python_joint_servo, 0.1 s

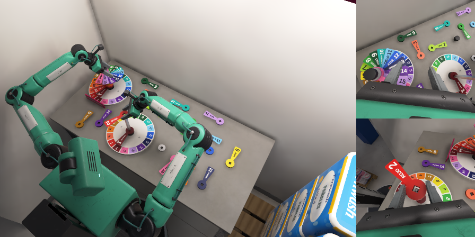R joints 110 1 -109 85 -24 48 -69, 462 237 219, -41 59 -70, 83 56 0, 48. L joints 110 77 -94 98 -76 73 -13, 607 463 291, 45 -30 -84, -57 -82 0, 64. Torso joints 622. Base. Camera 14 -452 1371, 43 31 -84, 58 -81 -1
right.servo_j([1.913, 0.010, -1.902, 1.482, -0.415, 0.840, -1.203])
right.gripper.move(0.048)
left.servo_j([1.925, 1.350, -1.632, 1.714, -1.331, 1.280, -0.228])
left.gripper.move(0.064)
torso.move(0.622)
base.move(0.000, 0.000, 0.000)

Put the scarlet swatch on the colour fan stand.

right.servo_j([1.899, 0.014, -1.910, 1.493, -0.426, 0.814, -1.206])
right.gripper.move(0.042)
base.move(0.000, 0.000, 0.001)
